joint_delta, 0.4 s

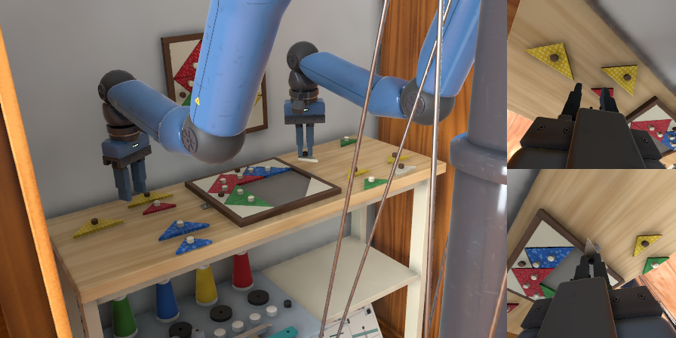R joints -10 12 94 0 -106 46, 501 -139 67, 0 -1 -100, -58 -82 0, 12. L joints 8 19 82 0 -99 21, 557 284 58, 3 1 -100, 48 -88 0, 36. Torso joints 722. Base. Camera -443 573 490, 80 -48 -37, -53 -85 -6

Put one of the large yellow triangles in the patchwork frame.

R452497471503530422488 L596541405503536172500 B500500500
